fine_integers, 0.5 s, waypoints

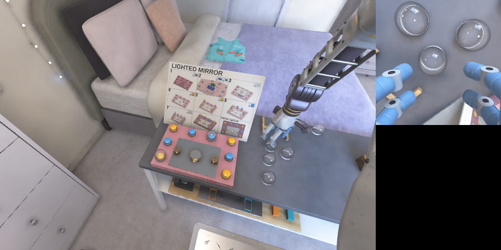R 762 -21 88, 0 1 -100, -76 65 1, 58, tips 19 -37 146, 18 37 147, -18 37 147, -18 -37 147. Base. Camera 247 211 672, 62 18 -76, 28 -96 0
76210,-2077,8773,13206,-28498,-129,5758,1858,-3691,14646,1842,3667,14675,-1842,3731,14660,-1842,-3681,14681,0,0,0

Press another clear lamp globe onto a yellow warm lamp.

76424,-3171,7373,13188,-28519,13,5764,1850,-3690,14657,1842,3714,14656,-1842,3758,14699,-1842,-3688,14686,4,-12,1
